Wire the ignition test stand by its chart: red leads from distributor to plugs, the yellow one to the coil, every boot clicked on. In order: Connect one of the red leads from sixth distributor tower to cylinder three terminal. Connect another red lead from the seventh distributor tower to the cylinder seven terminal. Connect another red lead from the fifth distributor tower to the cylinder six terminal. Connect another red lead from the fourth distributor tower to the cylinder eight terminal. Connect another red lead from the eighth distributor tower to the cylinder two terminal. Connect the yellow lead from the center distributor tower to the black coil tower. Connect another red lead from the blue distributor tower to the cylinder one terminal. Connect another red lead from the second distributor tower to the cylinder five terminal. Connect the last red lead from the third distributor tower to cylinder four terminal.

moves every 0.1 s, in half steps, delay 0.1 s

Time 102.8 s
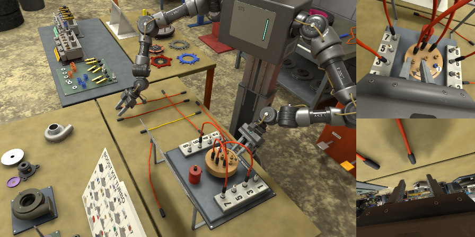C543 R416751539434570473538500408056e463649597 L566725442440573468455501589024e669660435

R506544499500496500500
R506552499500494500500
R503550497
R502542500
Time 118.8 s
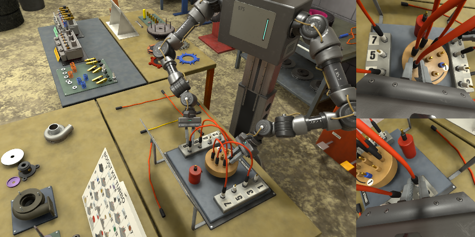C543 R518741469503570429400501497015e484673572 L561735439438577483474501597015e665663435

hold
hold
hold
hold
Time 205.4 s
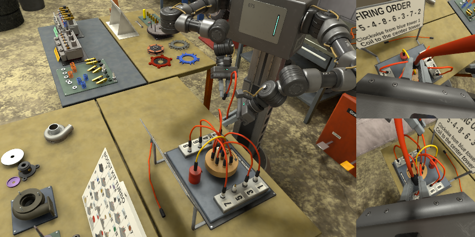C543 R555678480502573432401490487015e496619546 L548676437436575514520499598015e654620436

R553534452493518497500e576516444 L533532409498496502500
R546550457493518497500e568542456 L535548417498496502500
R540558458491520498500 L536558422
R535568464489524496500 L538574432500498502500
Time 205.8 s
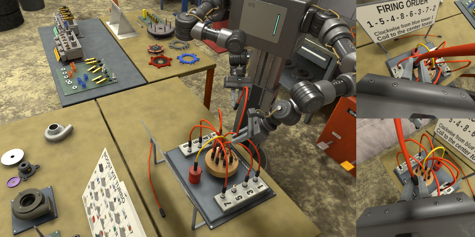C543 R567686469493570429400492502015e515625533 L556684417434574512518500598014e657623436

R530570469489530496500e571582480 L537580445
R523572474487534497500e570602493 L536584459500498502500
R515572476487536497500e565608506 L532582470
R500576473487538497500e552598515 L532586485500498502500
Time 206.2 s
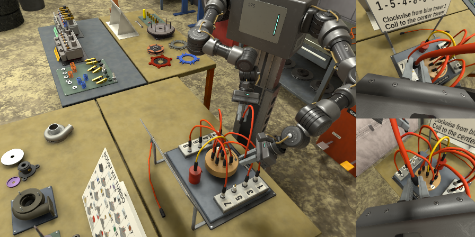C543 R573698463481565426402495521015e526638530 L562698407433573512517499598014e657629437

R486580472487536497500e537574519 L524590499
R471578478489528498500e516548517 L513590513500498502500
R460568484491518498500e497528515 L499584525500498502500
R453554490494510499500e484514512 L484572530500496502500
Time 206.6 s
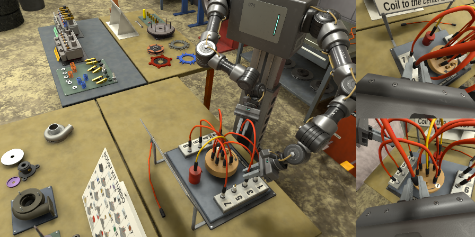C543 R571714457464559428410499544015e535654533 L567716405432572512516499599014e656639439

R456542495496506499500e480508511 L474560530500494502500
R467530499e483504508 L475542524
R480520500 L482526518500496500500
R490508500 L492512508
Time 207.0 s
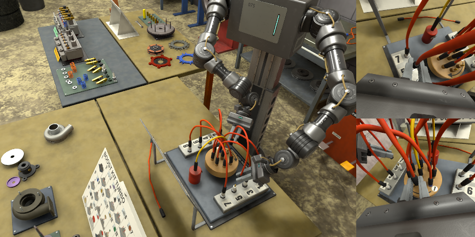C543 R563723456460557428413501549015e532656535 L563729411431571511514498599014e653648442

hold
hold
R500500502
hold
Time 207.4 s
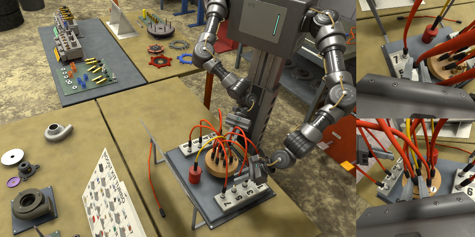C543 R562724456460557428413501549015e532656535 L562730412431571510513499599014e653649442

hold
hold
R500510500 L498510500497500495500
R498520500 L498520500495500489500
R498526502 L498524500495500487500
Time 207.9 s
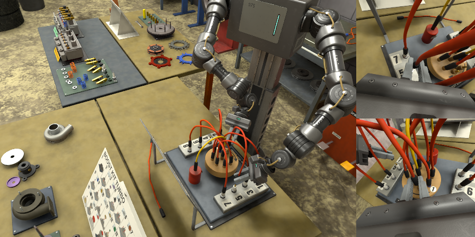C543 R562725456460557428413501549015e532656535 L562731412431572509513499599014e652649442

R498524502 L500522498495500489500
R500524502e507512505 L498522500496500493500
R500522500e508516507 L500522500
R500522502 L500522502
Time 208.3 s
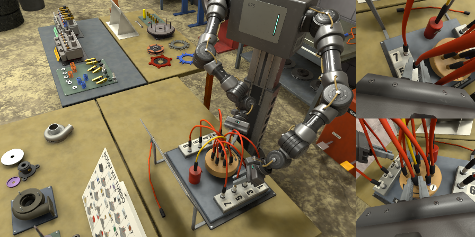C543 R562730456460557428413501549015e534657535 L562735412437577508513501599014e647650443

R500520500498500500500 L500522502
R500522500 L500524500
R500524500 L500526500
R498530502e508520508 L500528502
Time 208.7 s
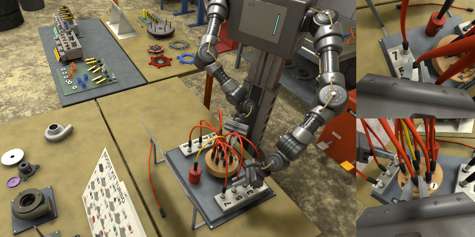C543 R562734456460556428413501549015e535659536 L562739412437577507513501599014e645652445

R500534500e506522511 L498534500
R498534500 L498532500
R500526502 L500526502
hold
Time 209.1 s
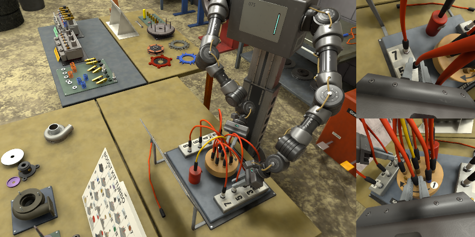C543 R562735456459554427413502549015e537661537 L562741412436577507513502599015e643654446

hold
R500512502 L500512500
R500500502 L500498500
R500496502 L500496500
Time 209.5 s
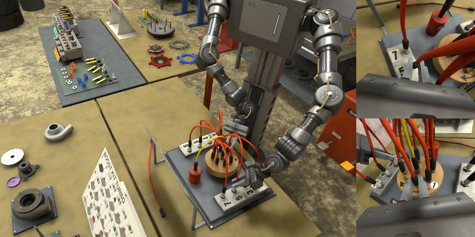C543 R562736456459554427413501549015e536661537 L562741412436577507513502599014e644654446

hold
hold
hold
hold
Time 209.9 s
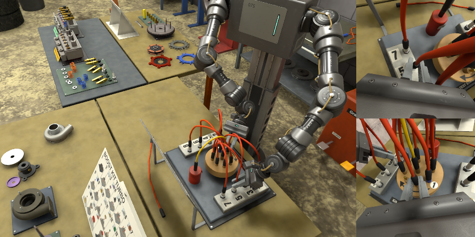C543 R562735456460557428413501549015e535662537 L562741412437577507513501599014e645653445

R500496502500500500510 L500494502500500500514
R500496502500500500509
hold
L500496502
